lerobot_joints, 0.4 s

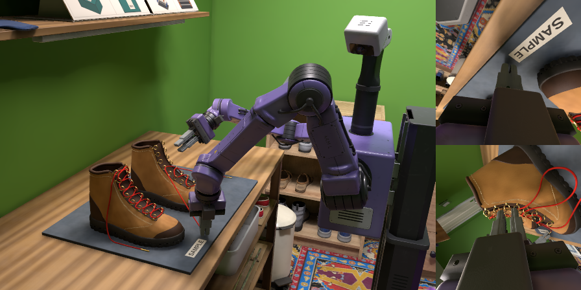R joints 71 33 123 96 -83 -60 115, 610 18 177, 44 77 -47, -45 -26 -85, 12. L joints 165 19 -5 127 6 -37 121, 427 260 36, 13 -23 -96, 87 49 0, 3. Torso joints 601. Base. Camera 58 1267 671, 30 -89 -34, -94 -33 4
{"right_j1.pos": 70.6, "right_j2.pos": 32.7, "right_j3.pos": 123.0, "right_j4.pos": 95.9, "right_j5.pos": -83.5, "right_j6.pos": -59.6, "right_j7.pos": 115.2, "right_grip.pos": 13, "left_j1.pos": 165.3, "left_j2.pos": 18.5, "left_j3.pos": -4.9, "left_j4.pos": 126.5, "left_j5.pos": 5.6, "left_j6.pos": -36.7, "left_j7.pos": 121.2, "left_grip.pos": 3, "t1.pos": 600.7, "forward.pos": 0.0, "left.pos": 0.0, "turn_left.pos": 0.0}

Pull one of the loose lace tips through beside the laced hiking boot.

{"right_j1.pos": 69.5, "right_j2.pos": 33.0, "right_j3.pos": 123.2, "right_j4.pos": 94.6, "right_j5.pos": -81.1, "right_j6.pos": -56.0, "right_j7.pos": 113.6, "right_grip.pos": 13, "left_j1.pos": 165.0, "left_j2.pos": 18.4, "left_j3.pos": -4.8, "left_j4.pos": 126.3, "left_j5.pos": 5.6, "left_j6.pos": -36.8, "left_j7.pos": 121.2, "left_grip.pos": 0, "t1.pos": 601.5, "forward.pos": 0.0, "left.pos": 0.0, "turn_left.pos": 0.0}
